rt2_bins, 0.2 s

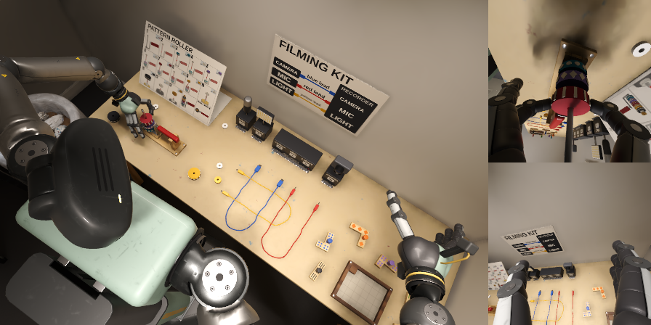R 399 -535 601, 92 9 -39, 2 -98 -20, 126, tips 0 -75 145, 23 74 147, 0 74 147, -23 74 147. L 452 392 96, 7 -48 -87, 98 18 -2, 50, tips 0 36 135, 23 -78 145, 0 -31 132, -23 -79 144. Base. Camera 64 -264 1217, 36 17 -92, 52 -86 4

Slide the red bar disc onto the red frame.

0 128 128 128 128 128 128 0 128 128 128 128 128 128 128 128 128 128 128 128 128 128 125 127 128 128 153 128 130 129 128 127 128 128 125 129 128 128 128 128 128 128
